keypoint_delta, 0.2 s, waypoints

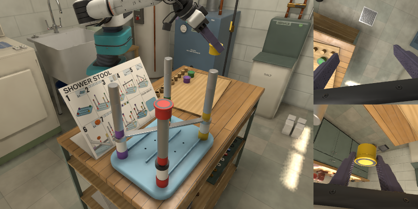R 224 240 757, 70 71 11, -15 -1 99, 48. L 147 278 1573, 0 100 0, 14 0 99, 128. Base. Camera 618, 0 55 83, 100 0 0

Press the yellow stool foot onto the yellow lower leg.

R480497407498499507502500488 L499500500 B500500500
